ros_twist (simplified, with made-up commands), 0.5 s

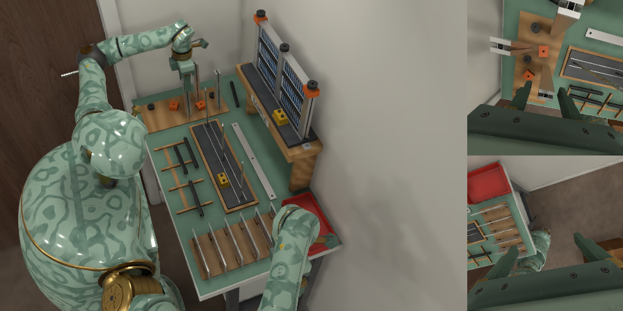R 438 -257 268, 1 0 -100, 0 -100 0, 110. L 397 544 169, 0 0 -100, 5 -100 0, 52. Base. Camera 176 -625 1259, 20 58 -79, 95 -32 1

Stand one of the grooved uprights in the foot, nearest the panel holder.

right_twist: {linear: {x: 0.000, y: 0.000, z: 0.000}, angular: {x: 0.00, y: 0.00, z: 0.00}}
right_gripper: {position: 0.110}
left_twist: {linear: {x: -0.001, y: 0.001, z: -0.015}, angular: {x: 0.00, y: 0.00, z: 0.00}}
left_gripper: {position: 0.052}
cmd_vel: {linear: {x: 0.000, y: 0.000}, angular: {z: 0.000}}
